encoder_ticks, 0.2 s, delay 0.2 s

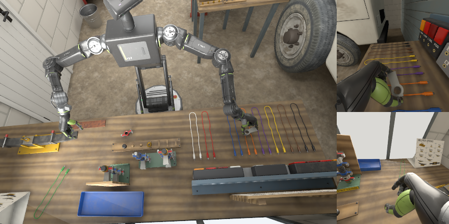R joints 37 76 -34 112 55 -61 78, 515 -380 208, 26 36 -90, 82 -58 1, 27, tips 15 17 124, 15 76 125, 6 44 74, -10 40 66, -21 39 60. L joints 65 62 -82 63 36 -64 137, 552 641 79, 50 14 -86, 27 -96 0, 49, tips 15 -5 125, 15 -93 127, 6 -44 63, -10 -41 57, -22 -41 51. Torso joints 441. Base. Camera 871 242 1167, -41 -7 -91, 6 99 -11
2472,2915,1662,3317,2668,1349,2940,27,15,17,124,15,76,125,6,44,74,-10,40,66,-21,39,60,2787,2758,1113,2763,2460,1317,3602,49,15,-5,125,15,-93,127,6,-44,63,-10,-41,57,-22,-41,51,441,0,0,2048

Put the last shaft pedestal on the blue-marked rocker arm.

2474,2913,1662,3316,2669,1347,2938,28,15,17,124,15,76,125,6,44,75,-10,41,67,-21,39,60,2882,2828,1121,2947,2490,1290,3463,34,16,-26,124,15,-80,129,6,-45,62,-11,-42,57,-21,-41,51,440,0,0,2048
